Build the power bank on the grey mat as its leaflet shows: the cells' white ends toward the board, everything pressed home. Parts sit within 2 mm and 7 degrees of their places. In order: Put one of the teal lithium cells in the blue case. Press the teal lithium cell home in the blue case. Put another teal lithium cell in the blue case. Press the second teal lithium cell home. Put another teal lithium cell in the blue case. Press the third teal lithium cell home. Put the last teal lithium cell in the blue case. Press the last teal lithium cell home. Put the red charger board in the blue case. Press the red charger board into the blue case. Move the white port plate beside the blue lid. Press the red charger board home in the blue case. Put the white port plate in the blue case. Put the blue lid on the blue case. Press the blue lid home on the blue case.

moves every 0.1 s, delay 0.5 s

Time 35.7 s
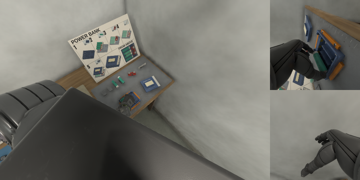C563 R560509323459527587591513539081t513490603i518589604m503590605r489590602l476588586e597492214 L484661310459576550424500436040t513495605i513424606m505462552r492464547l482465543e417615243 E528563

Lt500501500i500499500
Lt500501500i500499500
Lt500502500i500499500
Lt500502500i500498500
Lt500507500i500495500m500500502r500501501l500501501
Lt500509500i500492499m500501505r500503503l500500502
Li500496499m500502506r500501505l500501503
Lt501504500i500499500m500501506r500501504l501502505
Lm500500505
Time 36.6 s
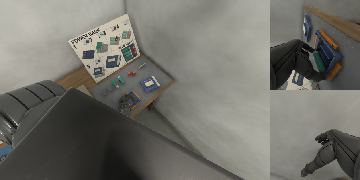C563 R560509323459527587591513539081t513490603i518589604m503590605r489590602l476588586e597492214 L484662310459576550424500436044t512498604i513420605m505462552r492464547l482465543e417615243 E528563

Lr500499503l500500502
L500498499m500499502r500499503l500500502
L500493499
L498487498m500500501
L489487489r500501501
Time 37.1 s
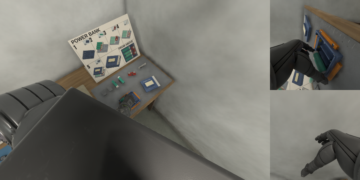C563 R560509323459527587591513539081t513490603i518589604m503590605r489590602l476588586e597492214 L484662310459576550424500436056t513507604i513414605m505464560r492466552l482467548e417615243 E528563

L479490480
L476496476
L479501478
L486506486
L493510492
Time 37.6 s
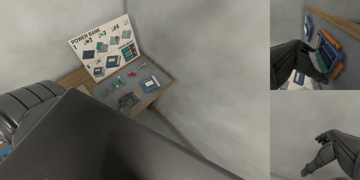C563 R560509323459527587591513539081t513490603i518589604m503590605r489590602l476588586e597492214 L483659309459576550423500436056t513507604i513414605m505463562r492466555l482467550e415614242 E528563

L497514497
L499516499
L499513499
L499509500499500501500i503502501
Li505503502
